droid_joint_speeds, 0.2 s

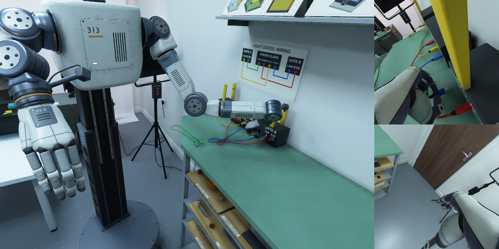R joints 40 65 -41 136 -135 84 -122, 456 -252 261, 0 0 -100, 100 0 0, 96, tips 15 -12 123, 21 106 124, 4 106 125, -13 107 122, -28 104 102. L joints 31 13 36 63 -41 -107 129, 432 577 30, 12 19 -97, 98 -20 8, 0, tips 19 -37 106, 19 -58 108, 7 -45 63, -10 -43 56, -22 -42 51. Torso joints 843. Base. Camera 860 -307 546, -65 61 -45, 67 74 5

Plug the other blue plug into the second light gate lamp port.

[0.00, 0.01, 0.00, -0.01, 0.00, -0.01, -0.01, 0.00, 0.000, 0.000, 0.000, 0.000, 0.000, 0.000, 0.000, 0.000, 0.000, 0.000, 0.000, 0.000, 0.000, 0.000, 0.000, 0.08, 0.09, 0.01, -0.19, 0.01, 0.08, 0.02, 1.00, 0.000, 0.000, 0.000, 0.000, 0.000, 0.000, 0.000, 0.000, 0.000, 0.000, 0.000, 0.000, 0.000, 0.000, 0.000, 0.000, 0.000, 0.000, 0.00]
